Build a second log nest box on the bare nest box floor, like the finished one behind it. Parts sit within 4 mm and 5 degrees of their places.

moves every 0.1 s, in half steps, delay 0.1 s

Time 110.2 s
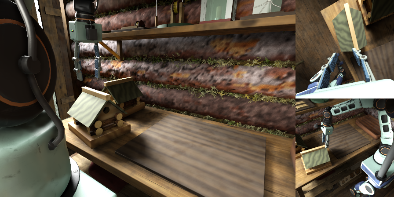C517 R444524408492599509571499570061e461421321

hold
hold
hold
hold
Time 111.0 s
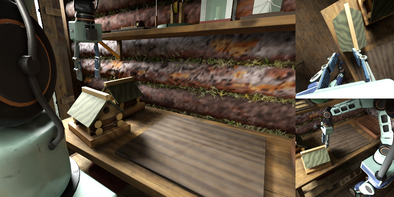C517 R444524408492599509571499570061e461421321

done
